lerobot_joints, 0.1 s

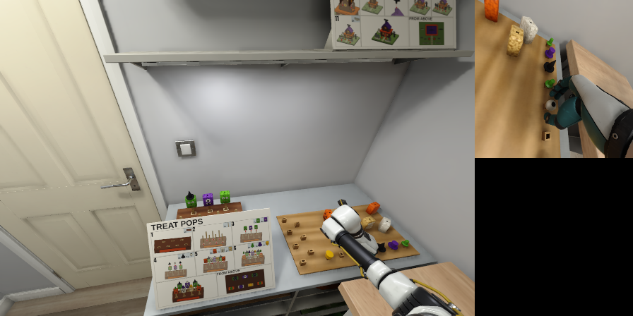R joints -5 48 75 17 -93 120, 243 -653 40, 0 0 -100, -61 -79 0, 38, tips 15 20 124, 23 73 125, 7 74 125, -10 40 66, -21 40 60. Torso joints 456. Base. Head -23 33. Camera 72 -42 759, 77 -33 -54, -40 -92 0
{"j1.pos": -5.4, "j2.pos": 47.7, "j3.pos": 75.2, "j4.pos": 16.8, "j5.pos": -92.8, "j6.pos": 120.0, "grip.pos": 40, "thumb_x.pos": 15.2, "thumb_y.pos": 20.2, "thumb_z.pos": 124.3, "index_x.pos": 23.4, "index_y.pos": 73.3, "index_z.pos": 125.5, "middle_x.pos": 6.6, "middle_y.pos": 73.7, "middle_z.pos": 125.2, "ring_x.pos": -10.0, "ring_y.pos": 40.4, "ring_z.pos": 65.9, "little_x.pos": -21.1, "little_y.pos": 39.5, "little_z.pos": 59.7, "t1.pos": 455.8, "forward.pos": 0.0, "left.pos": 0.0, "turn_left.pos": 0.0, "pan.pos": -23.4, "tilt.pos": 32.9}

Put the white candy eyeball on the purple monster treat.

{"j1.pos": -5.5, "j2.pos": 47.8, "j3.pos": 75.3, "j4.pos": 16.9, "j5.pos": -92.8, "j6.pos": 120.1, "grip.pos": 37, "thumb_x.pos": 15.2, "thumb_y.pos": 22.7, "thumb_z.pos": 124.3, "index_x.pos": 23.5, "index_y.pos": 70.8, "index_z.pos": 125.5, "middle_x.pos": 6.6, "middle_y.pos": 71.2, "middle_z.pos": 125.1, "ring_x.pos": -10.1, "ring_y.pos": 40.2, "ring_z.pos": 64.9, "little_x.pos": -20.9, "little_y.pos": 39.6, "little_z.pos": 59.8, "t1.pos": 455.8, "forward.pos": 0.0, "left.pos": 0.2, "turn_left.pos": 0.0, "pan.pos": -23.4, "tilt.pos": 32.9}
